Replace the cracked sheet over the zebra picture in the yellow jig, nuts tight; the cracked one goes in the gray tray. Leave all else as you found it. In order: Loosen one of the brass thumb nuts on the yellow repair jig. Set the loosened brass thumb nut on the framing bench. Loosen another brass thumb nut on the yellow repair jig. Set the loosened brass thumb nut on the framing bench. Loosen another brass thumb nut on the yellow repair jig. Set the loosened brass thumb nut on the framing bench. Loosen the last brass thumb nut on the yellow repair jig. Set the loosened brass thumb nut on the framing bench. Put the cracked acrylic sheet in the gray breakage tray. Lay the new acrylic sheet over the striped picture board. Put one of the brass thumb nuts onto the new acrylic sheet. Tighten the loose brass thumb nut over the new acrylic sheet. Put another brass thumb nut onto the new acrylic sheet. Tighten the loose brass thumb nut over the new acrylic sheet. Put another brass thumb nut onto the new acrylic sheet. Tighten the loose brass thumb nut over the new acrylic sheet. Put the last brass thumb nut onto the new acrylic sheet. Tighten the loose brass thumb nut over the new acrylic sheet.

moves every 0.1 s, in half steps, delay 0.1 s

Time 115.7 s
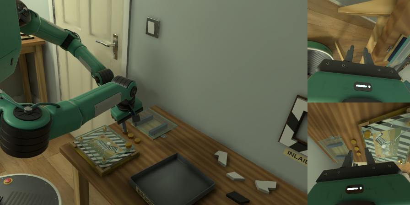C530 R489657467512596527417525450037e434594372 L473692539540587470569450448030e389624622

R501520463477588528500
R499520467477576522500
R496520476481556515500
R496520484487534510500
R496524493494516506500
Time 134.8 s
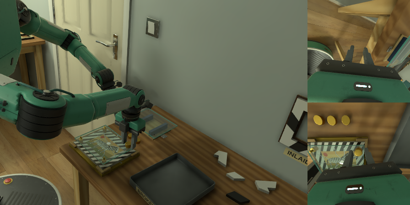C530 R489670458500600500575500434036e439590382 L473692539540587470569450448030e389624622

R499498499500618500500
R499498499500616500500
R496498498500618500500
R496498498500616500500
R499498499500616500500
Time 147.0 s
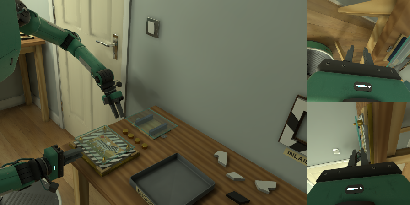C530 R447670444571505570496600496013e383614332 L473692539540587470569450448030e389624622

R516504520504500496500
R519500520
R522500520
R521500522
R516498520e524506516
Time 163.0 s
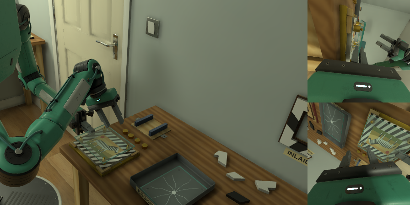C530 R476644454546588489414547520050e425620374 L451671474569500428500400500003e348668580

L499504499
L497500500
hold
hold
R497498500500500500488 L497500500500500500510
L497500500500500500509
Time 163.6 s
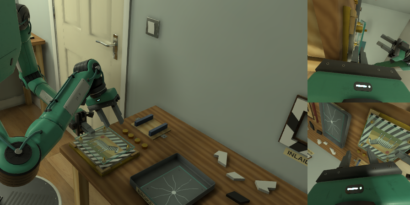C530 R476644454546588489414547520050e425620374 L451672474569500428500400500003e348668580

hold
hold
R506502503499492496500 L496498504
R515508507498480486500 L488496511
R525516512496464476500 L478496521
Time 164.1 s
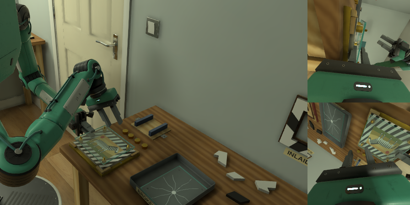C530 R476644454547588490414548518038e425620373 L451673475569500428500400500012e348667581

R538524516494450467500 L470498529
R552536525490442466500 L467498532
R566546534488438470500 L467498532
R571554540483442488500 L475502535503500503500
R570556541474448516500 L485506536507500507500
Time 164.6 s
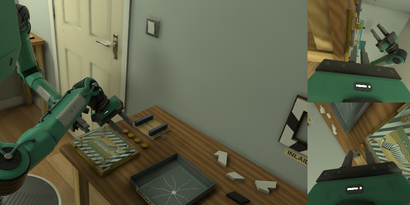C530 R489653460568572512431569477038e421620366 L444672482569500428500400500012e343663589

R558550538469458540500 L500512541515500513500
R544538532469468554500 L516522548525498523500e469500491
R528528526473476562500 L525528556532498530500e479506481
R518520522476480564500 L527528560533498532500e498508483
R510522516480484555500 L524528560533498532500e519508493
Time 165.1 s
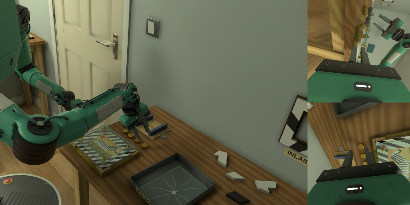C530 R503666469531595510428530438038e436608385 L445677495567525430517403482012e336660591

R504526510488490536500 L525528561535498533500e538506502
R500534503492494518500 L525526561535500533500e555502511
R499540499496498507500 L524526560535500533500e566498517
R499532499 L524528560535498533500e574496520
R500514497 L523526561533498532500e579492519
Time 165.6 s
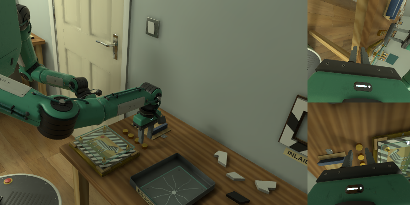C530 R505675472500600500429500429038e441607405 L453685512554564445545423454012e346661593

L518520554530498529500
L514514544525500523500
L508508528515500516500
hold
hold
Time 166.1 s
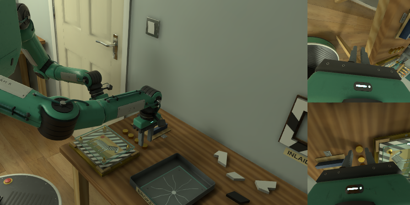C530 R505677472500600500429500429038e441608406 L458690525536586464561449439012e362658597

hold
hold
hold
L499500499
L497500497
hold
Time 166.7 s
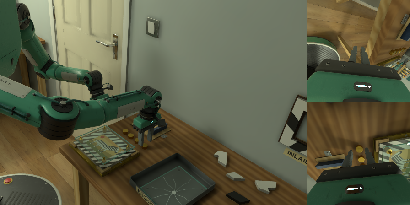C530 R505677472500600500429500430038e441608406 L458691525535586464561450439012e363658597

hold
hold
R497508497
R499520496
R497524497
R499520499
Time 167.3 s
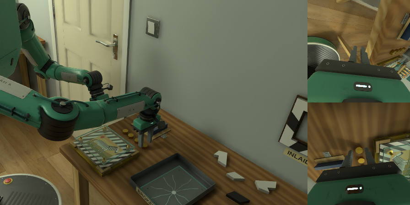C530 R505679472500600500429500430038e440609406 L458691525535586464561450439012e363658597

R499510499
hold
hold
R497498497500500500462 L499498499
hold
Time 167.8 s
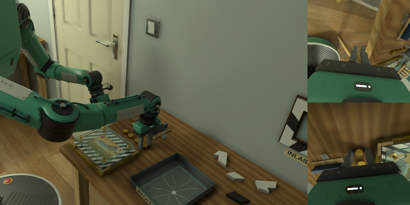C530 R505682472500600500429500429038e440610407 L458691525535586464561450439012e363658597

R499498499
hold
R499494499
R499472499
R499448499
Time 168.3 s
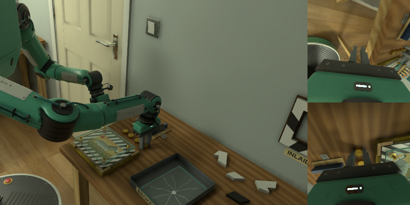C530 R505681472500600499429499429024e440610407 L458691525535586464561450439012e363658597

R497438497500496494500
R494438494500488486500
R495440489501472466500
R493442484501456449500e485474406
R485446478496438443500e481470402
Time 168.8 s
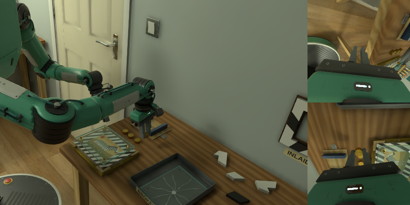C530 R505666470519598501442512419023e440604397 L458691525535586464561450439012e363658597

R478452477486426447500e478468410
R468468475473418465500e483464433
R464480474462414486500e491456456
R461498474461416515500e500452480
R458512473464422537500
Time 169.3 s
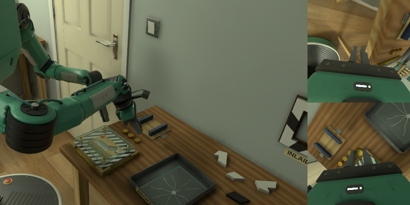C530 R498657464543590509517501401023e436594375 L458691525535586464561450439012e363658597

R460522475471432547500
R462526481478444549500
R475524488488462536500
R485522493494478522500
R490522496497490511500
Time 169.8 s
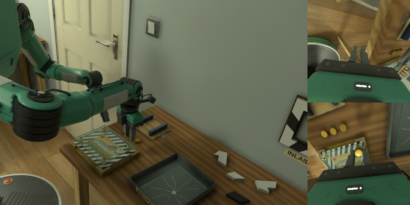C530 R489663458504600501564499423023e438589379 L458691525535586464561450439012e363658597

R496522496498496504500
R497514497
hold
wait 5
R499500499
R499502499
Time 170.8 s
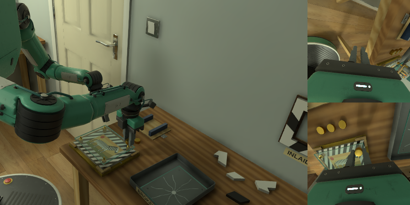C530 R489667458500600500567500425023e439592381 L458691525535586464561450439012e363658597

R497504497
R497504497
R497506497
R499508499
R499510499
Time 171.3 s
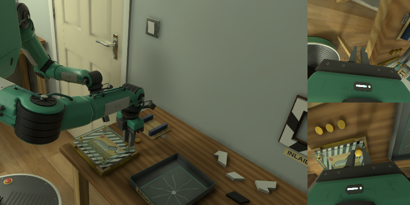C530 R489669457500600500567500425023e439592381 L458691525535586464561450439012e363658597

R499510499
hold
R499500499
hold
hold
R499500499500548500500
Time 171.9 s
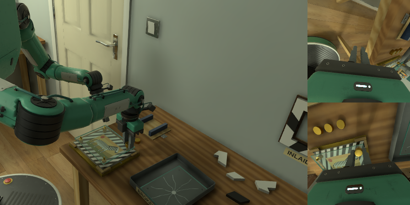C530 R489671458500600500567500425023e438593381 L458691525535586464561450439012e363658597

R497500500500596500500e501508504
R497500500500614500500
R497500500501616501500
R497500500501616501500e500512506
R497500500500616503500
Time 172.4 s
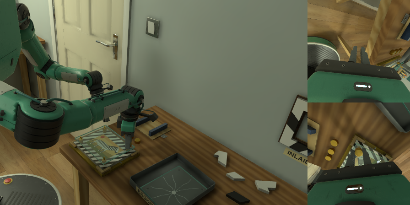C530 R489671458501600500484500401024e438596381 L458691525535586464561450439012e363659597

R497502500501616501500
R496502501501614501500e498516504
R496502501501614501500
R496502501501614501500
R496502501501614501500e498514504
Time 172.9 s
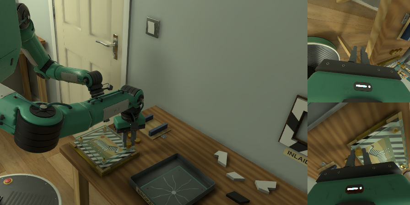C530 R489671458501600500405501469023e437599381 L458691525535586464561450439012e363658597

R496502501501614501500
R496502501503614503500
R496502501503616503500
R496502501501614501500e497516506
R497502503501614501500
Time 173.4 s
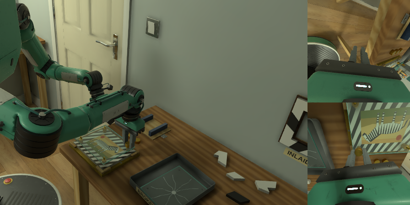C530 R489671458501600499429501570024e436603382 L458691525535586464561450439012e363659597

R497502503503614503500
R497502503503614500500e496518504
R497502503503614500500
R497502503503614500500
R499502501503614500500
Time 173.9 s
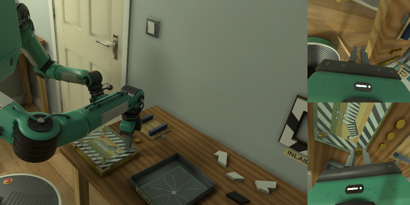C530 R489671458500600499529501596023e435607382 L458691525535586464561450439012e363658597

R499502501503614500500e494522506
R499502501503614500500
R499502501503614500500
R499502501503614500500e491524505
R500502500503606500500
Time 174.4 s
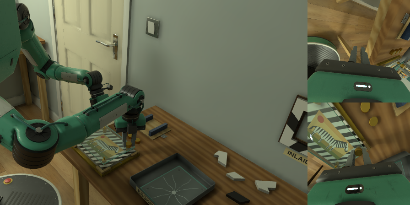C530 R489671458500600499598500520023e433613383 L458691525535586464561450439012e363659597

R500502500503568500500
hold
hold
R499502499500500500500
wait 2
R499502501500450500512
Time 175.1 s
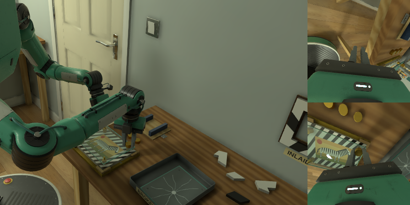C530 R489671458500600500598500479023e432616384 L458691525535586464561450439012e363658597

R500502503500400500500e509476497
R500498503501382499500
R497496500500384497500
R496496498499384499500
R497496500500384500500e510474499
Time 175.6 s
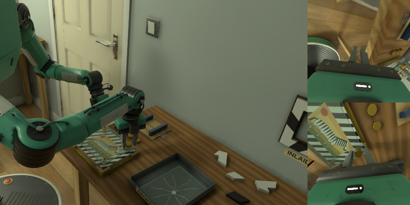C530 R489671458500600500583500556035e433612383 L458691525535586464561450439012e363658597

R499498501500384500500
R499498499500384500500
R497498500501384499500e507480499
R496498498501384499500
R497498497499384499500
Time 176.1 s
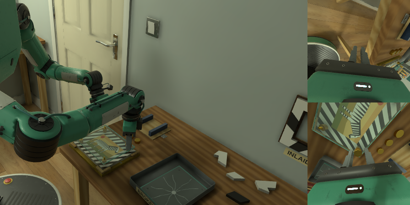C530 R489671458500600500487500599035e435606382 L458691525535586464561450439012e363659597

R499498499499382499500
R497498500500384500500e506482503
R497498500501384499500
R499498499500384497500
R497498497499384499500e506484503
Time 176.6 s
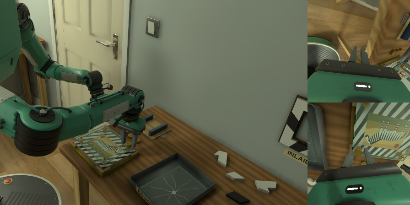C530 R489671458500600500406500533035e437601382 L458691525535586464561450439012e363658597

R497498497499384499500
R499496499501384499500
R496498498500384500500e506486503
R499498499499384499500
R500498500500382497500
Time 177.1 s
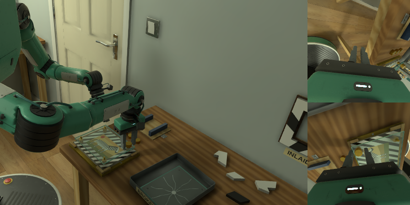C530 R489671458500600500428500431035e438598382 L458691525535586464561450439012e363658597

R497498500501384499500e504490504
R497498497500384500500
R499498499499392499500
R499498501501432499500
R497498500501476499500
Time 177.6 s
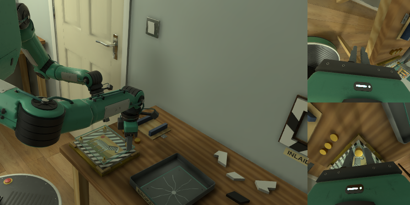C530 R489671458500600500527500404035e438595382 L458691525535586464561450439012e363658597

R497498497500496500500
R499498499
hold
hold
hold
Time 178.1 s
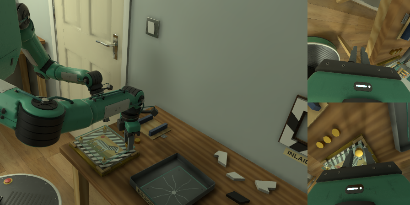C530 R489671458500600500538500407035e438595382 L458691525535586464561450439012e363658597

R499498499500550500464e503500506
R497498500500600500500
R497498500500616500500
R497498500501618501500e499512501
R497498500501618501500
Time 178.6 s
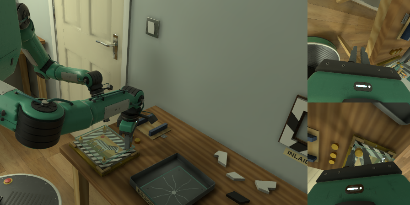C530 R489671458500600500469500405024e438596382 L458691525535586464561450439012e363658597

R497498500500618500500
R497498500500618500500e497512503
R497498500501620501500
R497498500501618501500
R497498500501618501500e498514504
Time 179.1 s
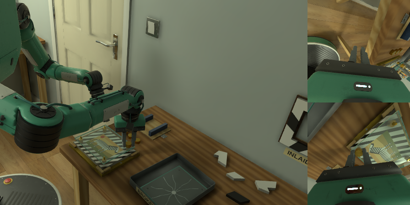C530 R489671458501600500401500487024e437599382 L458691525535586464561450439012e363658597

R499498501501618501500
R499498501501618501500
R499498501501618501500e497518506
R499498501503618503500
R500498500503618503500
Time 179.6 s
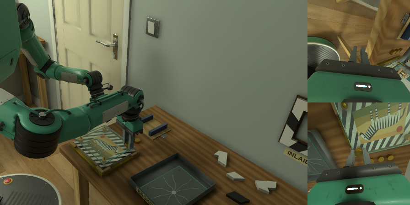C530 R489671458501600499445501584024e436603382 L458691525535586464561450439012e363658597

R500500500503618500500e496518504
R500500500503620500500
R500500500503618500500
R500500500503618500500e496518504
R500500500501618501500
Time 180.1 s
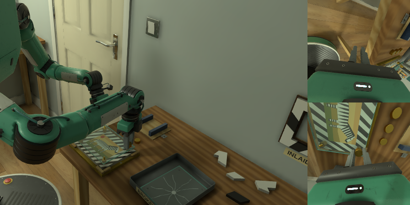C530 R489671458500600499551501586024e434609383 L458691525535586464561450439012e363658597

R500500500500618500500
R500500500500618500500
R500500500500620500500
R500500500500610500500e493522507
R500500500500568500500
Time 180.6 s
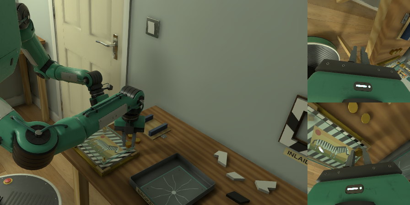C530 R489671458500600499600500491024e432615384 L458691525535586464561450439012e363658597

R500500500501524499500
hold
hold
R500500500500452500512
R499500501500406500500e509478497
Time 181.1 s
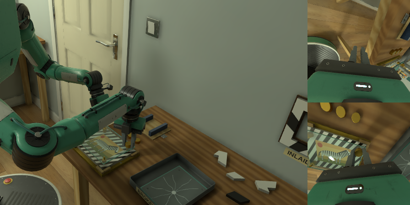C530 R489671458500600500597500476024e432617384 L458691525536586464561450439012e363659597

R499500501501390499500
R499498499501390499500
R497496497500392500500e509476497
R497496497499392499500
R499498499500392497500
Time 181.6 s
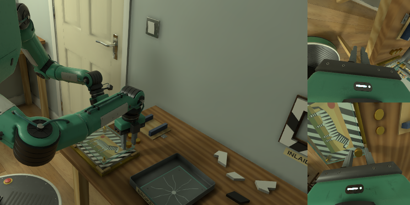C530 R489671458500600500571500570036e434611383 L458691525535586464561450439012e363658597

R497500500500392500500e506484500
R497498500500390500500
R499496499500392500500e507476499
R499498499500392500500
R499498499500390497500
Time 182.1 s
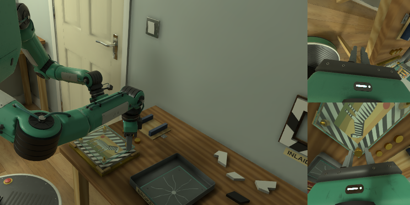C530 R489671458500600500476500597036e436606382 L458691525535586464561450439012e363658597

R496498498501390499500
R497498500500390500500e506484503
R499498499499392499500
R499498499499392499500
R497498497500392500500e504486502
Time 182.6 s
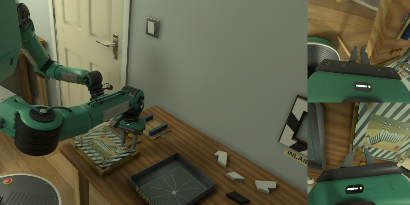C530 R489671458500600500404500529036e437601382 L458691525535586464561450439012e363658597

R497498500501390499500
R499496499500392497500
R497498497499392499500e506484503
R499498499500390500500
R499498501501390499500
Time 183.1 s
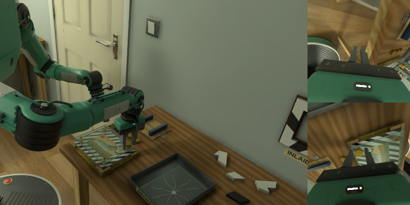C530 R489671458500600500426500432036e438598382 L458691525535586464561450439012e363658597

R497498500500392497500
R499498499499392499500e504486504
R499498499500390500500
R499498499501398499500
R499498499501438499500
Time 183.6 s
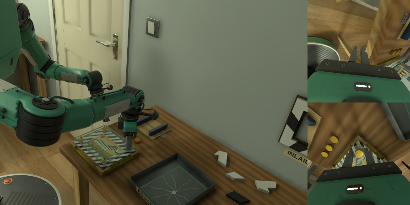C530 R489671458500600500520500402036e439595382 L458691525535586464561450439012e363658597

R499498499500478500500
hold
hold
R497498500500550500464e500498500
R496498498500600500500
